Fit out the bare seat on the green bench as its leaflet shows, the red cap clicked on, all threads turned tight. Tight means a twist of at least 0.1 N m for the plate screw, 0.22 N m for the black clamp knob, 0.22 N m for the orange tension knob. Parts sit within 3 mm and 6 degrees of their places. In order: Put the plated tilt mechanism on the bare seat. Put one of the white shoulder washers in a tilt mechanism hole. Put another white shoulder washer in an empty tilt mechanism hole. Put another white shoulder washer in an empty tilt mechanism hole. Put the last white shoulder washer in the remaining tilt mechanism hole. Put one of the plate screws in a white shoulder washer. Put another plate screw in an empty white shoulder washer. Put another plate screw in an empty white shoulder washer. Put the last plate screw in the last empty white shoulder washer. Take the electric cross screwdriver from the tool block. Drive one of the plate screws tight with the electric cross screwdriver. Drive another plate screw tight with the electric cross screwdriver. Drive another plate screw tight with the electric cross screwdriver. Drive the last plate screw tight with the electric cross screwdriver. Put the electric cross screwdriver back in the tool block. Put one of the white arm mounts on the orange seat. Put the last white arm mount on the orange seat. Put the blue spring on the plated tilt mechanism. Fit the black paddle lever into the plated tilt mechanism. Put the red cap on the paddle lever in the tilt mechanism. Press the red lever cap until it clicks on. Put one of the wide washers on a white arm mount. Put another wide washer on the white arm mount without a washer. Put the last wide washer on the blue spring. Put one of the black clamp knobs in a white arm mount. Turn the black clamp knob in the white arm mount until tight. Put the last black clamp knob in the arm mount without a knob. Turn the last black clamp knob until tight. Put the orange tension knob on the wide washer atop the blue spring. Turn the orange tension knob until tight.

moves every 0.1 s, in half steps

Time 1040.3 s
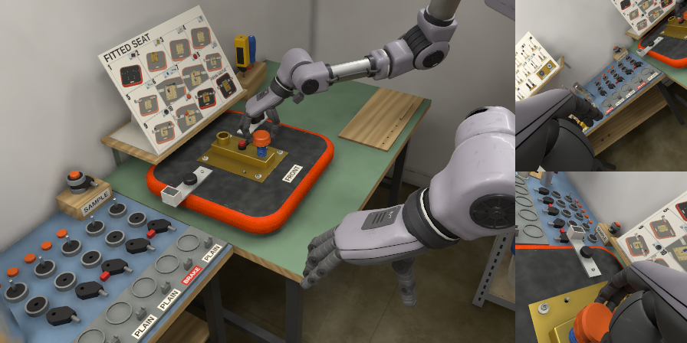C538 R496685528501600499400501504044t515517624i523576626m505575625r488543556l472540551e600626534 L529621349496600492587500451096t515512623i526395624m505394625r484394622l460398603e621612345

R500502500502614502500
R500502500502614502500
R500502500502614500500
R500502498502614500500
R500502498504616499500
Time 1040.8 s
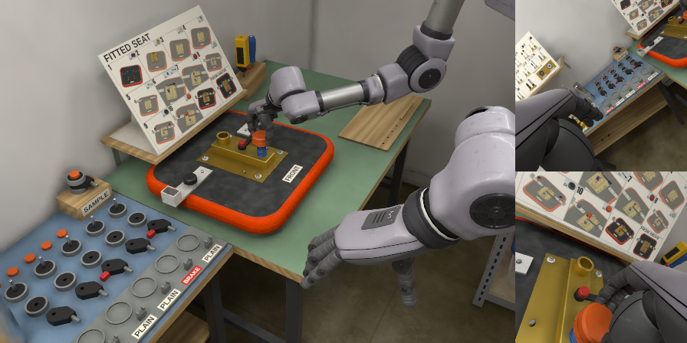C538 R496685528500600498453502588044t514516624i523575625m505574625r488543556l472540551e592629512 L529621349496600492587500451096t515512623i526395624m505394625r484394622l460398603e621612345

R500502498504616499500
R500502498504616497500
R500502498502614498500t504524495m500489497
R500502498502610498500
R500500498502590498500
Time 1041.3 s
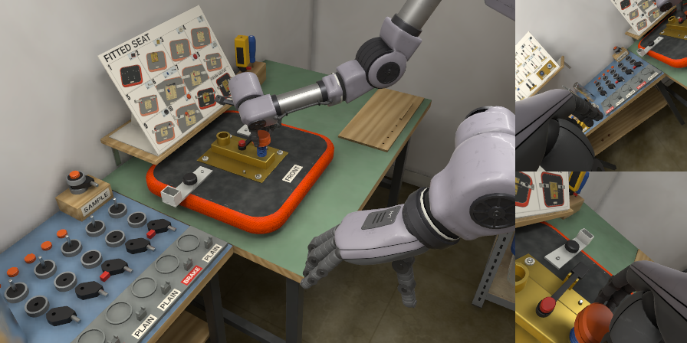C538 R497685528499600500552501585044t514516624i523575626m505575625r488543556l472540551e566621503 L529621349496600492587500451096t515512623i526395624m505394625r484394622l460398603e621612345

R500500498502562498500
R500500500500534498500
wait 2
Rt504523496
Rt502511499i499494499m500495499
Rt499500500i500501500m500500501
